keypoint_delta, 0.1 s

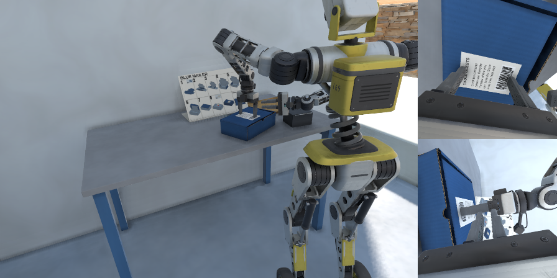R 251 423 1278, -94 7 33, -7 -100 2, 16. L 172 483 1326, -1 100 1, 71 1 -70, 86. Base. Camera 575, -3 42 91, 100 8 0

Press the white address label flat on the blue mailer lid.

R509491510502518499499482500 L499480499497499501503501495 B500500500
